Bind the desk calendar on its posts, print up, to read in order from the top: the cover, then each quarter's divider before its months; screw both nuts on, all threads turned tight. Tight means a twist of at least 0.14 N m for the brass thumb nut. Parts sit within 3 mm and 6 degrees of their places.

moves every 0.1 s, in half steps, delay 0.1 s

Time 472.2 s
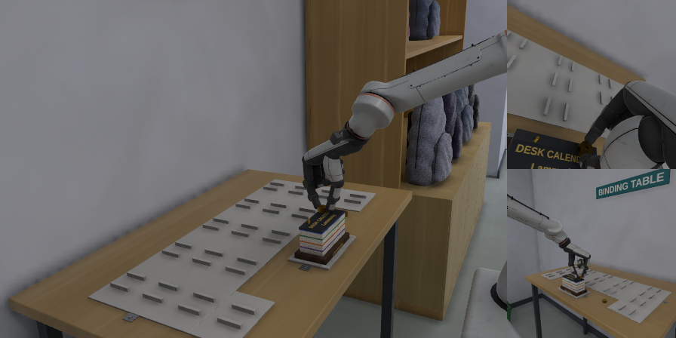C517 R537612525500600500438500578005t517549676i523586677m510564588r486561579l469560572e650514459

R500500500500528498500
R500500500500528498500t511523493
R500500500500528500500
R502500500500528500500
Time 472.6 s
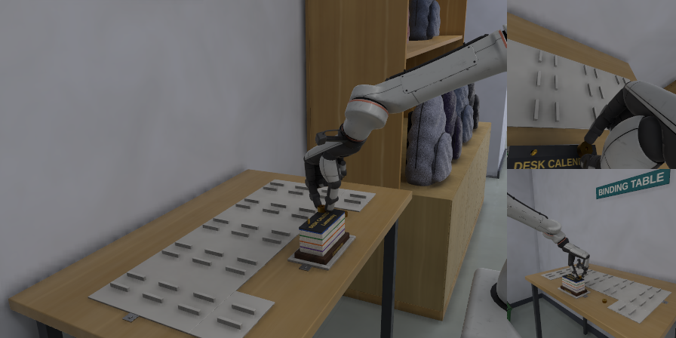C517 R537611525500600500456500590004t515549676i523585677m510564588r486561579l469560572e647513461

R502500500500522498500t514523493
R502500500500514498500
hold
hold
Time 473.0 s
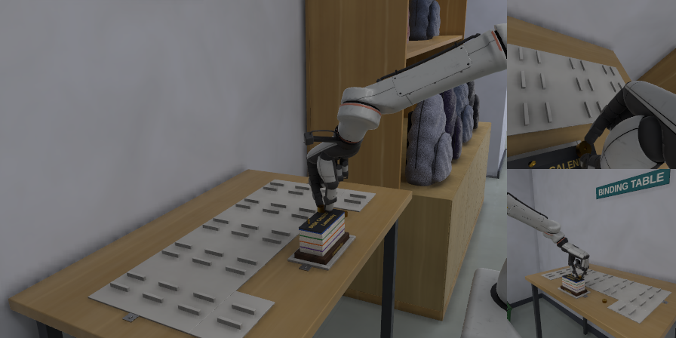C517 R537611525500600501470499596003t518550676i523585677m510564588r486561579l469560572e644513462

hold
R496500499500502500500
R496500497498514500500
R496500497498524502500
R498500500500526502500
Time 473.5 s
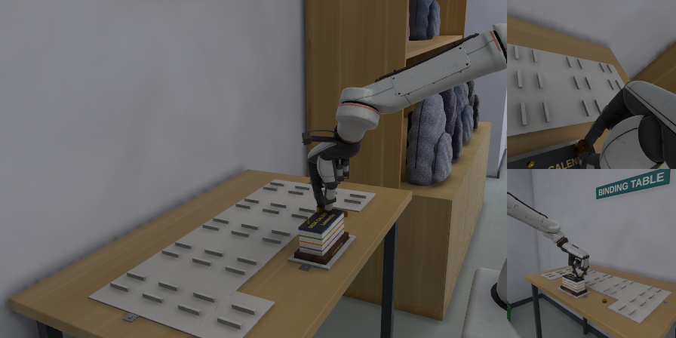C517 R538611525500600500475500597002t519551676i523585677m510564588r486561579l469560572e643513463

R498500500500524500500
R496500499500522498500
R496500499500518500500
R496500499500510500500
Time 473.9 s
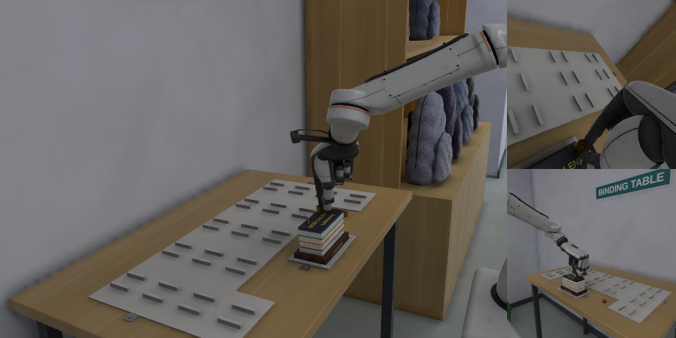C517 R538611525500600501493499600001t518552676i523584677m510564588r486561579l469560572e639513464

Rt513520493i502483494
hold
hold
hold
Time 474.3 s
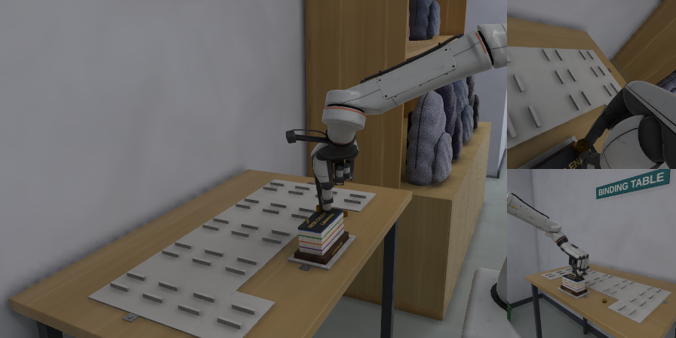C517 R538611525500600501498499600000t519552675i522584677m510564588r486561579l469560572e637513464

Rt505516495i502484495
R496504499
R500500500500500500500
Rt504515495i503483494
Rt503516494i503483494
